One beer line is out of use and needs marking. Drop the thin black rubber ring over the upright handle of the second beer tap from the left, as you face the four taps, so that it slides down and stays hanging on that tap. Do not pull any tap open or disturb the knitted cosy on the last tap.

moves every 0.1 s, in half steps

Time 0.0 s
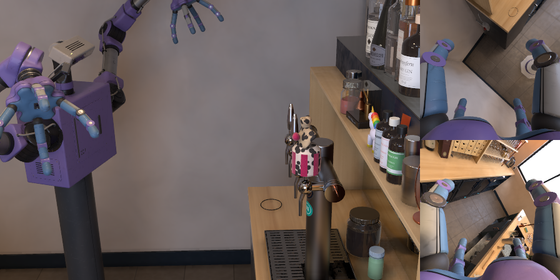C521 R404610548534550420409498460195t500390679i609500679m500609679r391500679 L485604856539590481483486402195t500610679i610500679m500390679r390500679

hold
Li503500499r497500499
Li513500495r487500495
Li523500489r477500489
Li529500483r471500483
Li522500484r478500484
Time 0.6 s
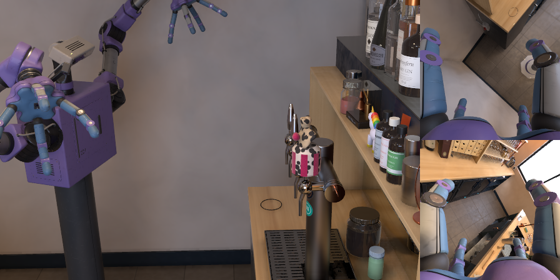C521 R404610548534550420409497460195t500390679i609500679m500609679r391500679 L485604856539590481483486402195t500610679i638500665m500390679r362500665

Li512500491r488500491
Li505500496r495500496
Li505500496r495500496
Rt500501500i499500500m500499500r501500500 Lt500499500m500501500
R512504493500496497500t500512500i488500500m500488500r512500500 L516508491494500502500t500488500m500512500
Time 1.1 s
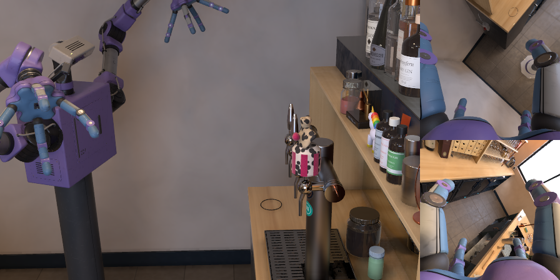C521 R404610548534550420409498459195t500392679i608500679m500608679r392500679 L485604856539590480483486402195t500608679i645500658m500391679r355500658

R532510483501488492500 L540522480485498506500t500488500m500512500
R555518474503480488500t500510499i489500499m500489499r511500499 L568536467476498511500t500490500m500511500
R569520466504474485500t500506499i490500499m500490499r510500499 L583544458471496512500t500494500m500511500
R575522464504472482500t500505500i489500500m500489500r511500500 L588550454466496511500t500495500m500511500
R579524461504470479500t500505500i488500500m500488500r512500500 L589554451466496511500t500495500m500511500
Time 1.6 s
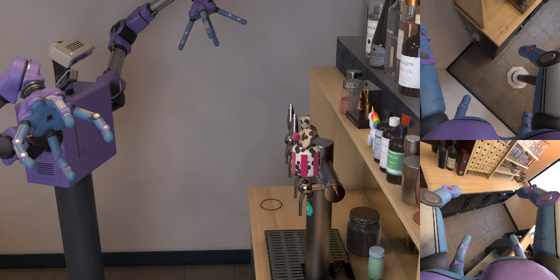C521 R420615541555547431419510442161t500407679i588500679m500588679r412500679 L504614845531586459489461409161t500593679i646500658m500412679r354500658

R581526462503470478500t500507500i487500500m500487500r513500500 L590554453466496511500t500493500m500511500
R581528462500472477500t500508500i488500500m500488500r512500500 L589554451464494509500t500492500m500511500
R581528465500472477500t500509500i488500500m500488500r512500500 L586556451463492508500t500492500m500511500
R580528467502472476500t500509500i488500500m500488500r512500500 L587560453463492508500t500492500m500511500
R579528469504474475500t500509500i488500500m500488500r512500500 L584562452463492508500t500492500m500512500
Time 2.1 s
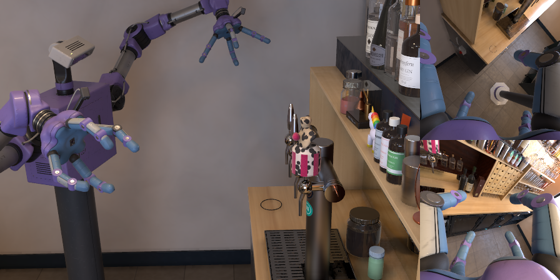C521 R442623532579535450440526424129t500421679i569500679m500569679r431500679 L527629832525572436499434425132t500580679i646500658m500428679r354500658

R578530471504474475500t500510500i488500500m500488500r512500500 L581564452463490508500t500492500m500512500
R578534474501474474500t500510500i488500500m500488500r512500500 L579564451462488509500t500492500m500512500
R573536478501478472500t500511500i488500500m500488500r512500500 L576564451460488507500t500492500m500512500
R567540483501480472500t500512500i488500500m500488500r512500500 L571566452462486506500t500490500m500512500
R562542489503480470500t500512500i488500500m500488500r512500500 L568568454465484506500t500488500m500513500
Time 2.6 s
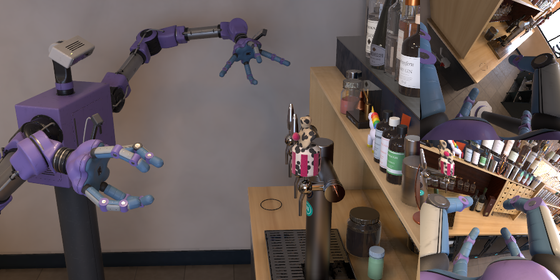C521 R462632528594515469466539415093t500438679i551500679m500551679r449500679 L547646818527550418512413451099t500566679i646500658m500447679r354500658

R555544497503482470500t500512500i488500500m500488500r512500500 L559566456465482506500t500488499m500513495
R548544501504486469500t500512500i488500500m500488500r512500500 L552566456464480505500t500487500m500513490
R543544511504490469500t500512500i488500500m500488500r512500500 L546566458465478506500t500487500m500512487
R538544517506494471500t500512500i488500500m500488500r512500500 L542566459466478505500t500488498m500512489
R531542524507498472500t500512500i487500500m500488500r512500500 L534564462469476506500t500487490m500511493
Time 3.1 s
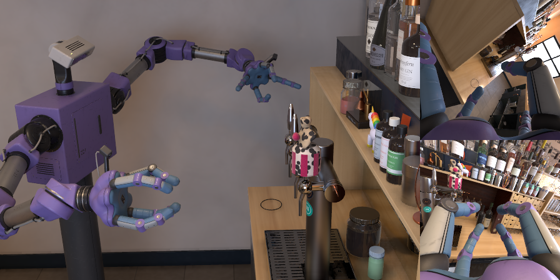C521 R474642530597490479487550414056t500458679i533500679m500533679r467500679 L560662807540526412524404483058t500545678i646500658m500467665r354500658

R528542531508500474500t500512500i494500500m500494500r506500500 L526564465470474507500t500489487m500510497
R524540539509502476500t500512500i495500500m500494500r505500500 L518562467472472509500t500488487
R523544545512506476500t500503500i497500499m500497499r503500499 L510558467473472508500t500489493m500505500
R519544553516508478500t500502498i492500497m500492497r508500497 L506556471474470509500t500492497m500505500
R517542560518510481500t500505500i499500500m500499500r501500500 L501554474476468511500t500495500m500505500
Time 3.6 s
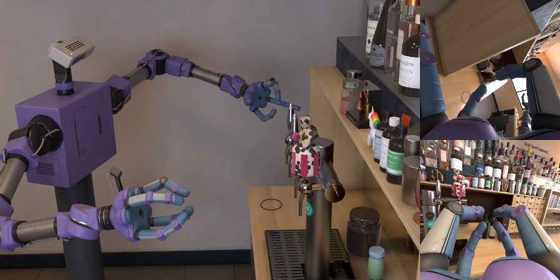C521 R479653542592473472494561421035t500469678i524500678m500524678r476500678 L564677799560509421532406514030t500528663i646500658m500478663r354500658

R509540566520512483500t500504500i497500499m500497499r503500499 L495552474478468514500t500496500
R502540576521510482500t500505498i494500497m500494497r506500497 L491550472481470514500t500496500
R499538583522510483500t500499500i501500500m500501500r499500500 L491548472484470515500t500493500
R499534583523508488500t500502500i499500500m500499500r501500500 L490544473485470516500t500497498i499500501m500503498r501500501
R503530580524506495500t500504499i496500498m500496498r504500498 L491540474486472518500t500499500i500500499m500501500r500500499
